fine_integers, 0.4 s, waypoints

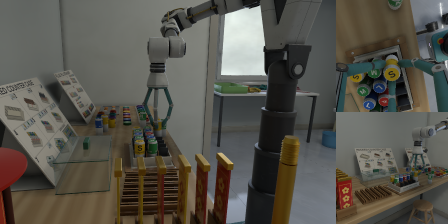R 425 -161 96, -1 1 -100, -66 75 1, 27, tips 0 -20 198, 17 10 199, -18 10 199. Base. Camera 619 742 349, -25 -95 -21, -97 25 2
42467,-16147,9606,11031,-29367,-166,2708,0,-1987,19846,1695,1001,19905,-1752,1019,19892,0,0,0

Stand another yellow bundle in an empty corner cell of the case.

42468,-16142,6640,11049,-29411,-5,1185,0,-914,19538,-42,44,19293,-111,123,19302,3,-28,0
